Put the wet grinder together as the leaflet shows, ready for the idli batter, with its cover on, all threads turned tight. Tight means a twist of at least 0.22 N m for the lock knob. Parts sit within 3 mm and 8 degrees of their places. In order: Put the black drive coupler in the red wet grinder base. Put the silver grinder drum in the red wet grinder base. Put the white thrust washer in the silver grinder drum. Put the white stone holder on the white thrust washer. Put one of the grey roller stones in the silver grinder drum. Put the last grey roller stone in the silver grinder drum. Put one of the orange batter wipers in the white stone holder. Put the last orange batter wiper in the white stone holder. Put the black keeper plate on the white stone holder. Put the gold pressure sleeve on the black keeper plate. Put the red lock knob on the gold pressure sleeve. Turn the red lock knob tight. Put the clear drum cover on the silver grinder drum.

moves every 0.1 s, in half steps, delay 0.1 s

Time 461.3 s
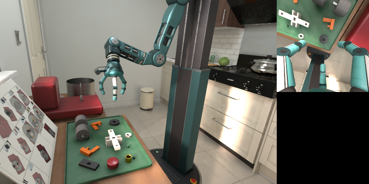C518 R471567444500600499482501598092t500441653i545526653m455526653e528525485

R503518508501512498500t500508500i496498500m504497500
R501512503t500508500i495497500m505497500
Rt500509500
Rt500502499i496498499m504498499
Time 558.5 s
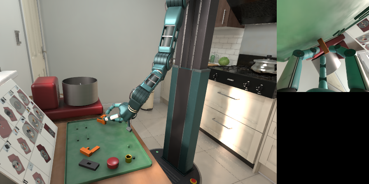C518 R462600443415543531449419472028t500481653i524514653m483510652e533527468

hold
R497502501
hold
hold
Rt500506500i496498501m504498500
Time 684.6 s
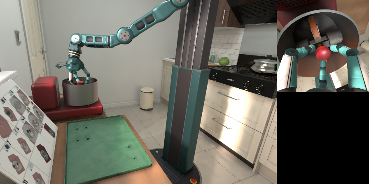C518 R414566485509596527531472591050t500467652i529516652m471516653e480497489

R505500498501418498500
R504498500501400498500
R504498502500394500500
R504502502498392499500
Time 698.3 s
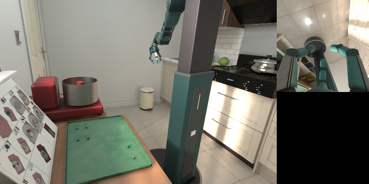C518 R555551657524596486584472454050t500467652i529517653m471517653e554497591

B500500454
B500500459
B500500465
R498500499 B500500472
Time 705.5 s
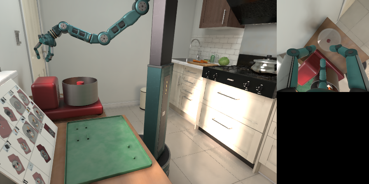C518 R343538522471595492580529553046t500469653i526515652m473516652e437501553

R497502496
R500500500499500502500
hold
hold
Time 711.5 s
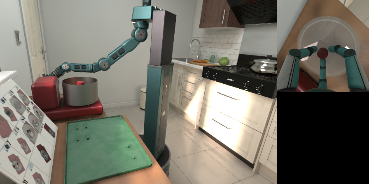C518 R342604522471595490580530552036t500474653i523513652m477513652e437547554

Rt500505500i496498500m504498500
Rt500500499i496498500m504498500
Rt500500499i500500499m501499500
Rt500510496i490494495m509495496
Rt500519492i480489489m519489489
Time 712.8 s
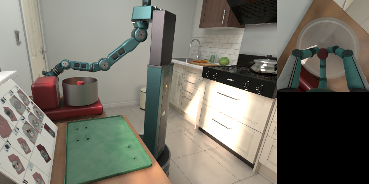C518 R342596522471595490580530552026t500479652i518511652m482510651e437548554

R500482500
hold
hold
hold
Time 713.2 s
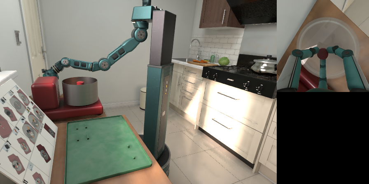C518 R342595522471595490580530552026t500479652i518511652m482510651e437548554

R502478501
R502456501
R505426498500498500500
R512406494500496500500
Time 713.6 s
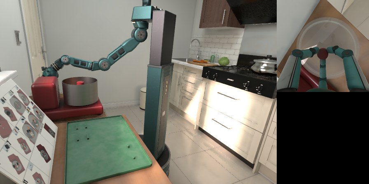C518 R343587522471595490580530553026t500479652i518511652m482510651e437547554

R518392491500494500500
R527392486500492500500
R538394481502490501500
R550400475502488501500
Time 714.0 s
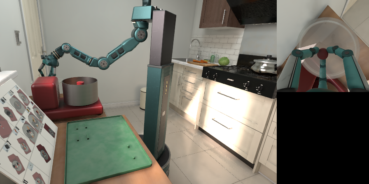C518 R348565519470595489576530557026t500479652i518511652m482510651e435545552

R561408470500484500500
R573418464501480498500
R582434460503478499500
R591446455502476501500
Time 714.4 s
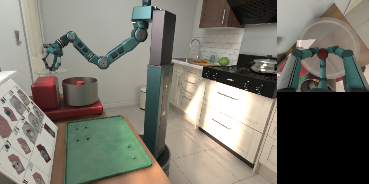C518 R362548512471595486568531567026t500479652i518511652m482510651e436544548

R597460451500474500500
R599472450501472498500
R601486451503470499500
R602496449502468501500
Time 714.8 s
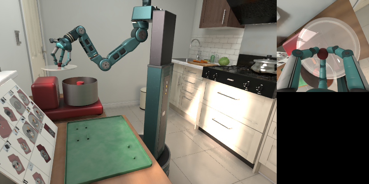C518 R382541502473595482553531579026t500479652i518511652m482510651e441547542

R602508449500468500500
R602516449500468500500
R596524453500468500500
R584530459502470501500
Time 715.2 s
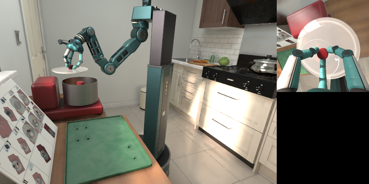C518 R403544491476594476534531589026t500479652i518511652m482510651e449553538

R568532466501474498500
R550532475500480500500
R531526486500488500500
R516520494
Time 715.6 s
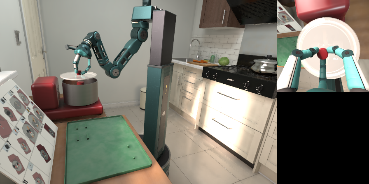C518 R414551486480594474521530593026t500479652i518511652m482510651e457558538

R505510498
R503504499
R500500500
hold
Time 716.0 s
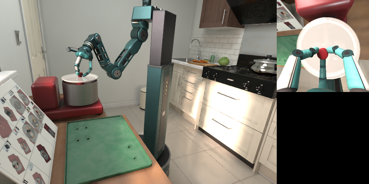C518 R415553485480594474520530593026t500479652i518511652m482510651e458559538

hold
R500504500
R500508500
R500514500
R502514501
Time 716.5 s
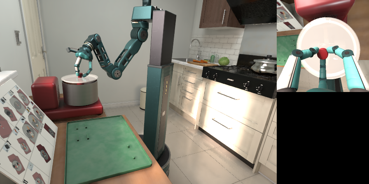C518 R415554485480594474520530593026t500479652i518511652m482510651e459560539

R502514501
R500514500497498501500
hold
R500502500500500500500
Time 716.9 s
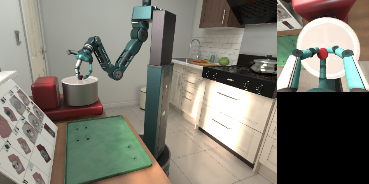C518 R415557485480594473520531593025t500479652i518511652m482510651e460562541

hold
hold
R500502500t500516492i481488489m519488489
Rt500506498i493496497m507496497
R500500500t500499500i501500500m499500500
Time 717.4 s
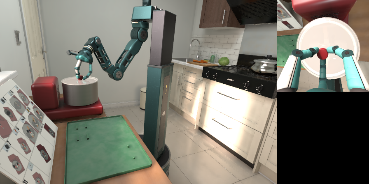C518 R415557485480594473520531593026t500479652i519511652m482510651e460562540

Rt500499500
Rt500499500i501501500m499501500
Rt500498500i501501500m498501500
Rt500494500i505503500m495503501
Rt500489500i510505500m489507501
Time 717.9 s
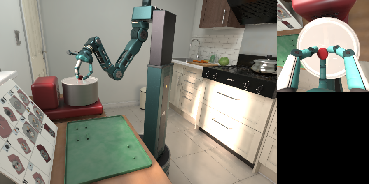C518 R415557485480594473520531593033t500474653i522513652m480512651e460562540

Rt500491500i508505500m487508501
Rt500495500m486508501
Rm487507502
R502504501m488507502
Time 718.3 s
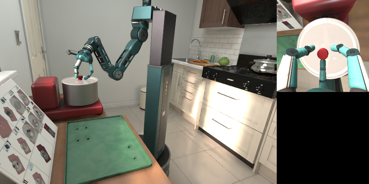C518 R415557485480594473520531593051t500466653i530517652m472516650e460562540

Rm489506503
hold
R502502501m490506503
R502486501
R502466501m490506503
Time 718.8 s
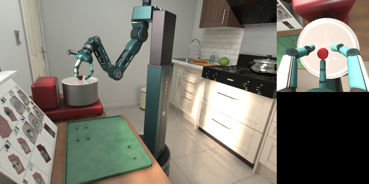C518 R415555485480594473520531593056t500466653i530517652m466520653e459561540

R504442502498500504500m498501502
R508422506495500506500m506496500
R518416518487500514500m509495499
R528420529479500521500
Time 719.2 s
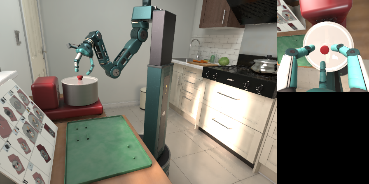C518 R416543486477593470519534592056t500466653i530517652m465520654e454555536

R529434532479500521500
R525446526483500516500
R516462517488500512500
R509476509492500507500
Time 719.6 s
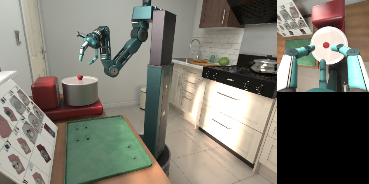C518 R421529491464583458513549586053t500466653i530517652m470517653e453555537

R505488504
hold
R500500500500500500500
hold
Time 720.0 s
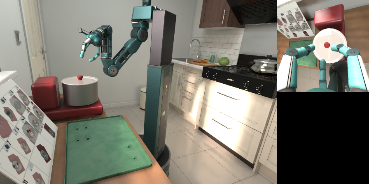C518 R422527492463582456512551585053t500466653i530517652m470517653e452555537

hold
hold
hold
hold
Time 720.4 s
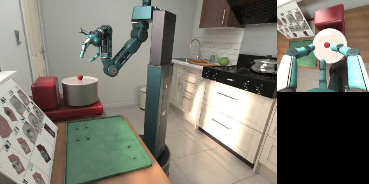C518 R422527492463582456512551585053t500466653i530517652m470517653e452555537

hold
hold
hold
hold
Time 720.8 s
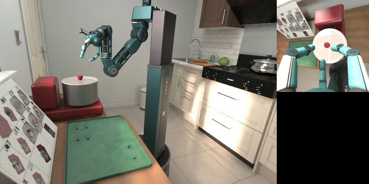C518 R422527492463582456512551585053t500466653i530517652m470517653e452555537

done
